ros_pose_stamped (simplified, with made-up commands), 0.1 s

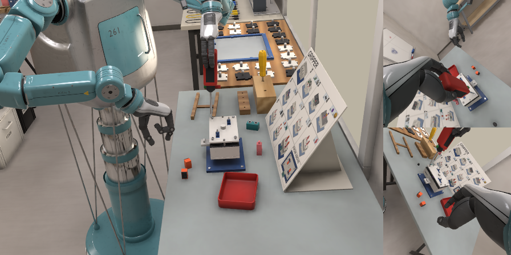R 410 -247 992, 0 0 -100, 57 82 0, 17, tips 15 24 124, 15 69 125, 7 44 74. L 409 42 1105, 0 0 -100, -49 87 0, 38, tips 12 -20 124, 24 -73 126, 7 -74 125. Base. Camera 1039 -1012 1599, -49 71 -51, 85 52 -9
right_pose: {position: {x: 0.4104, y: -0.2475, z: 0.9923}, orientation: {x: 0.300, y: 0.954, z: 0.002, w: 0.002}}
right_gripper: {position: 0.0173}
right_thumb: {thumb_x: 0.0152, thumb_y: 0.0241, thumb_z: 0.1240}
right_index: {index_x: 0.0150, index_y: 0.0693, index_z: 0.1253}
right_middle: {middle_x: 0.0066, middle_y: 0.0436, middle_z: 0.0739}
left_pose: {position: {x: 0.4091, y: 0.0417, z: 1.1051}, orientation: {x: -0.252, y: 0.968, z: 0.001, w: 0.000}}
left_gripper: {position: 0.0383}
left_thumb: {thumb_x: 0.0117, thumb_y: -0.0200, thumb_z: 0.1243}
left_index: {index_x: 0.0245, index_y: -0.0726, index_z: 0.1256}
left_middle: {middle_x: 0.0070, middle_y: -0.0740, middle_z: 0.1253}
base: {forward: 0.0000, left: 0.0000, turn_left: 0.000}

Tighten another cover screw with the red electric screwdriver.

right_pose: {position: {x: 0.4103, y: -0.2475, z: 0.9923}, orientation: {x: 0.300, y: 0.954, z: 0.002, w: 0.002}}
right_gripper: {position: 0.0176}
right_thumb: {thumb_x: 0.0153, thumb_y: 0.0239, thumb_z: 0.1240}
right_index: {index_x: 0.0152, index_y: 0.0694, index_z: 0.1253}
right_middle: {middle_x: 0.0065, middle_y: 0.0436, middle_z: 0.0740}
left_pose: {position: {x: 0.4091, y: 0.0417, z: 1.1021}, orientation: {x: -0.252, y: 0.968, z: 0.001, w: 0.001}}
left_gripper: {position: 0.0231}
left_thumb: {thumb_x: 0.0127, thumb_y: -0.0274, thumb_z: 0.1232}
left_index: {index_x: 0.0240, index_y: -0.0684, index_z: 0.1248}
left_middle: {middle_x: 0.0068, middle_y: -0.0716, middle_z: 0.1245}
base: {forward: 0.0001, left: -0.0002, turn_left: 0.000}
